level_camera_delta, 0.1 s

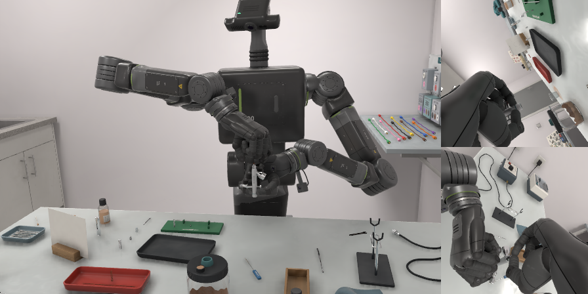R 71 282 934, 4 100 -3, 91 -5 -42, 0, tips 18 38 106, 19 51 108, 7 44 67, -10 41 60, -21 41 55. L 64 350 930, -37 24 -90, 92 0 -38, 0, tips 18 -35 106, 19 -54 108, 7 -45 63, -10 -43 56, -22 -42 51. Base. Camera 502, -1 24 97, 100 4 0

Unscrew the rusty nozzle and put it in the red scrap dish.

R500500500500463500501t500503498i501496498m500500501r500500500l500500500 L500500500t502480489i505520482m500500500r500501501l501500500
